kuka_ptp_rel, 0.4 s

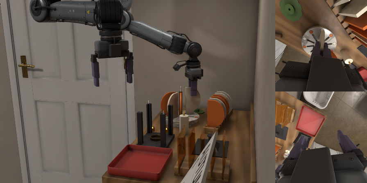R joints -39 -8 13 131 50 -92 -13, 160 -350 1120, 0 0 -100, -78 -62 0, 94. L joints -15 -7 6 87 16 -71 6, 311 259 943, 0 0 -100, 48 -88 0, 12. Torso joints 786. Base. Camera 542 -1247 1310, -31 92 -23, 95 31 -3

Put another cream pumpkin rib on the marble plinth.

L: PTP_REL {A1 0.59, A2 -0.31, A3 0.77, A4 -2.03, A5 -0.67, A6 1.53, A7 0.00}
L: GRIP(0.0)
